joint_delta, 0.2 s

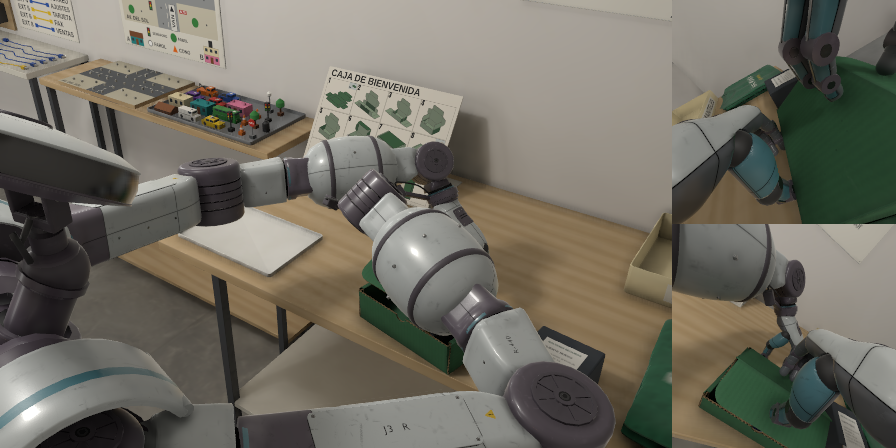R joints 113 29 -80 109 42 -85 71, 774 42 161, 13 0 -99, 99 11 13, 51, tips 21 21 153, 30 92 155, 6 92 154. L joints 110 21 -76 49 110 -75 -57, 910 57 54, -14 -2 -99, -14 99 0, 56, tips 21 -20 153, 30 -96 155, 6 -96 155. Torso joints 367. Base. Camera 8 -675 898, 54 66 -52, 77 -63 -1

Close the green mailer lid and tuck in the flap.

R480512474539388518544497t500504499i500498499m500499500 L500499500498500500499501t500500500i500499499m500499500 B500500500
